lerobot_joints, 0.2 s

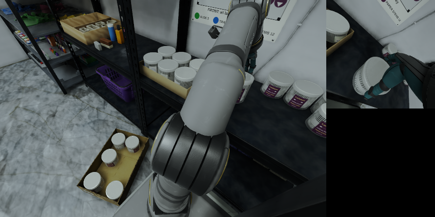R joints 46 -11 -29 86 -21 79 26, 92 -361 704, -2 15 -99, -23 -96 -14, 81, tips 12 -11 103, 18 92 102, 3 89 106. Torso joints 15. Base. Head -48 47. Camera -7 99 988, 46 -51 -73, -74 -67 0
{"j1.pos": 45.6, "j2.pos": -10.7, "j3.pos": -28.7, "j4.pos": 85.8, "j5.pos": -21.0, "j6.pos": 78.8, "j7.pos": 26.5, "grip.pos": 100, "thumb_x.pos": 12.3, "thumb_y.pos": -11.1, "thumb_z.pos": 102.7, "index_x.pos": 17.7, "index_y.pos": 91.8, "index_z.pos": 101.8, "middle_x.pos": 3.2, "middle_y.pos": 89.4, "middle_z.pos": 105.6, "t1.pos": 15.4, "forward.pos": 0.0, "left.pos": 0.0, "turn_left.pos": 0.0, "pan.pos": -47.6, "tilt.pos": 46.7}

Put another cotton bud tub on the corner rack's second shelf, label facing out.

{"j1.pos": 52.2, "j2.pos": -0.1, "j3.pos": -38.1, "j4.pos": 80.4, "j5.pos": -16.6, "j6.pos": 73.3, "j7.pos": 26.9, "grip.pos": 92, "thumb_x.pos": 12.2, "thumb_y.pos": 2.3, "thumb_z.pos": 105.8, "index_x.pos": 16.9, "index_y.pos": 85.3, "index_z.pos": 103.7, "middle_x.pos": 4.2, "middle_y.pos": 79.5, "middle_z.pos": 106.6, "t1.pos": 15.4, "forward.pos": 0.0, "left.pos": 0.0, "turn_left.pos": 0.0, "pan.pos": -47.6, "tilt.pos": 46.7}
